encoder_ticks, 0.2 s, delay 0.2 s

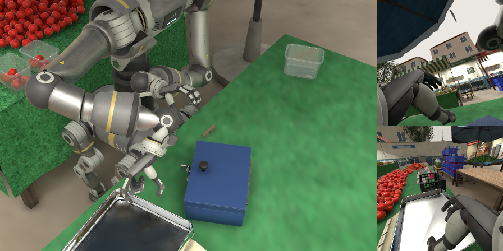R joints 136 81 -125 119 -142 103 -4, 568 -516 244, 58 -37 -73, -54 -84 0, 40, tips 12 3 97, 12 76 98, 5 37 62, -8 34 55, -18 32 50. L joints 44 -10 -88 110 -81 -95 83, 451 -189 249, 87 -21 -45, -50 -33 -80, 61, tips 13 -2 105, 18 -76 105, 3 -76 105, -10 -77 102, -23 -78 91. Torso joints 159. Camera 1052 -976 1129, -44 58 -69, 79 61 0
3598,2969,629,3398,432,3220,2002,40,12,3,97,12,76,98,5,37,62,-8,34,55,-18,32,50,2549,1937,1045,3299,1132,962,2997,61,13,-2,105,18,-76,105,3,-76,105,-10,-77,102,-23,-78,91,159

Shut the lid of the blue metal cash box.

3598,2969,630,3398,432,3221,2002,40,13,3,97,12,76,98,5,37,61,-8,34,55,-18,32,50,2550,1937,1045,3301,1130,962,2995,61,13,-2,105,18,-75,105,3,-76,105,-10,-76,102,-23,-78,91,159
